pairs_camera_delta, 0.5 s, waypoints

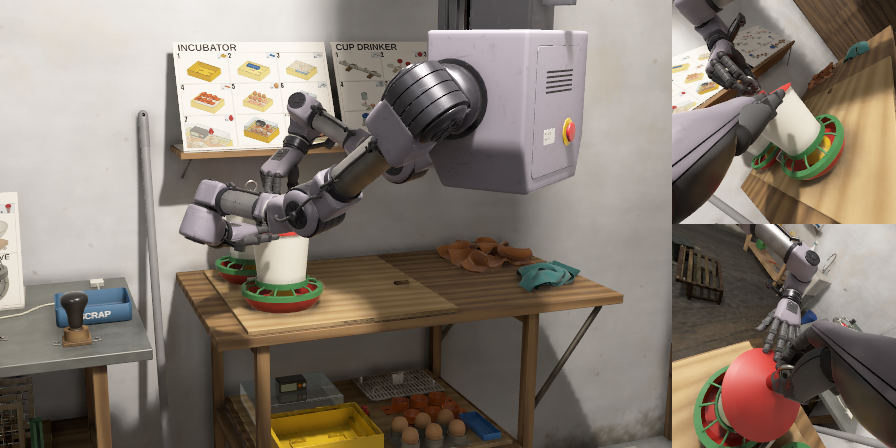R -127 -44 2025, -1 98 20, -65 15 -75, 12, tips 15 34 124, 22 60 124, 5 63 125, -12 43 56, -28 40 50. L -193 90 1932, 14 76 63, -45 62 -64, 30, tips 55 -104 74, 30 -144 96, 5 -155 100, -20 -144 99, -44 -122 85. Base. Camera 641, 0 -98 -21

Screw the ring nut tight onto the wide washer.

R: position x=-3 y=+2 z=-2 rotation rx=+0.4 ry=+53.5 rz=+10.7 grip=-11 thumb thumb_x=+2 thumb_y=+20 thumb_z=-8 index index_x=-1 index_y=-10 index_z=-4 middle middle_x=+0 middle_y=-13 middle_z=-6 ring ring_x=+0 ring_y=-1 ring_z=+0 little little_x=+0 little_y=+0 little_z=+0 | L: position x=+1 y=+21 z=-4 rotation rx=-5.0 ry=-1.1 rz=+1.4 grip=-15 thumb thumb_x=+0 thumb_y=+0 thumb_z=+0 index index_x=-2 index_y=+19 index_z=+17 middle middle_x=+0 middle_y=+30 middle_z=+24 ring ring_x=+0 ring_y=+0 ring_z=-1 | base forward=+0 left=+0 turn_left=+0.0
